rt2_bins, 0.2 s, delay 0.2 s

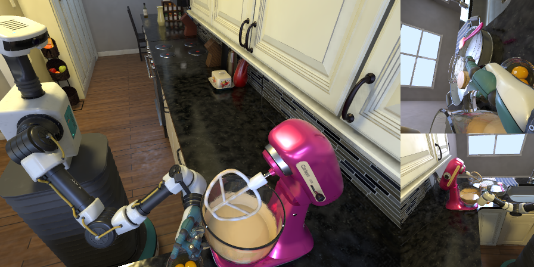R 453 -565 154, 35 -93 13, -83 -37 -42, 0, tips 54 100 78, 19 34 59, 4 41 55, -12 48 64, -30 56 71. Camera 381 -794 730, 21 76 -62, 96 -27 0

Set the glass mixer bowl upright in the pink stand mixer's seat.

0 128 128 128 128 130 128 255 128 128 128 128 128 128 128 128 128 128 128 128 128 128 128
